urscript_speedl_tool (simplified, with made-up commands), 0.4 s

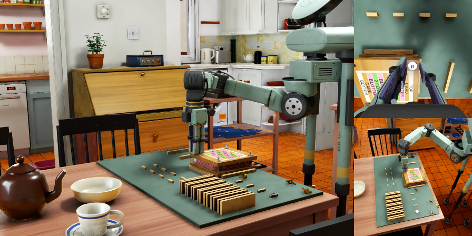R 60 364 1517, 0 100 0, -52 0 85, 30. Base. Camera 1199, 0 16 99, 100 2 0

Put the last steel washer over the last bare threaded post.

speedl(in_tool([0.000, -0.031, -0.073, 0.00, 0.00, 0.00]), a=5)
rq_move(192)
set_base([0.000, 0.000, 0.000])
